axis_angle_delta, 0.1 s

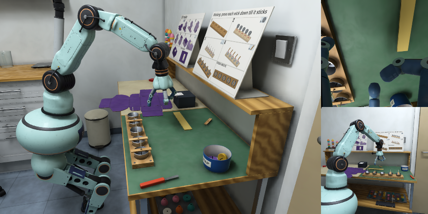R 472 -247 128, 9 0 -100, 83 -56 7, 64, tips 0 -82 146, 16 9 108, -17 9 109. Base. Camera 255 -1170 503, 19 91 -38, 98 -21 -1

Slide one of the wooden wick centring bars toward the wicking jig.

position: 2.5 0.4 -0.1; rotation: 0.11 -0.04 -0.99 18.6; gripper: 6.4; thumb: 0.0 0.0 0.0; index: 0.0 0.0 0.0; middle: 0.0 0.0 0.0
base: 0.0 0.0 0.0
